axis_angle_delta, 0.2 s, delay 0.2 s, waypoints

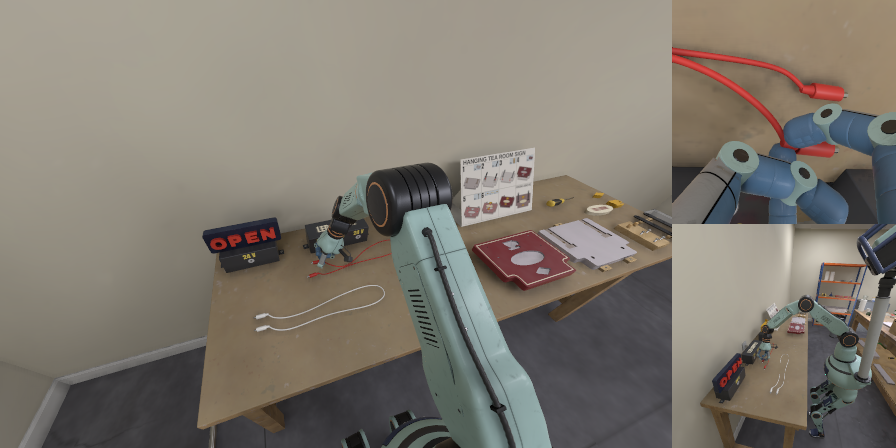R 566 75 41, 5 34 -94, 12 93 34, 15, tips 0 27 97, 12 2 131, -7 3 130. Base. Camera 52 184 709, 70 -23 -67, -31 -95 0

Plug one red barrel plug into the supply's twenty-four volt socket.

position: -0.3 -3.3 -0.1; rotation: 0.01 0.00 -1.00 16.6; gripper: 0.1; thumb: 0.0 0.0 0.1; index: -0.3 -0.1 -0.2; middle: 0.3 0.0 -0.2
base: 0.0 0.0 0.0
